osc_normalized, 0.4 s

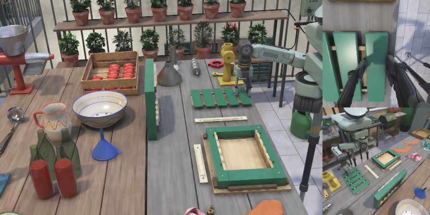R 420 -375 889, 0 0 -100, -100 1 0, 47. Base. Camera 866 1417 1848, 0 -87 -50, -100 3 -5

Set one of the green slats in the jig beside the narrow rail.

[0.000, 0.000, 0.043, 0.000, 0.000, 0.000, 0.36, 0.000, 0.000, 0.000]
